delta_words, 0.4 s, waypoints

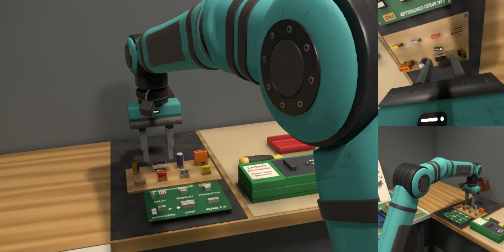R -90 346 801, 0 100 -1, -98 0 -18, 43. Camera 391, -2 33 94, 100 6 0

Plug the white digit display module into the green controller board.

R down 14 tipaway 0
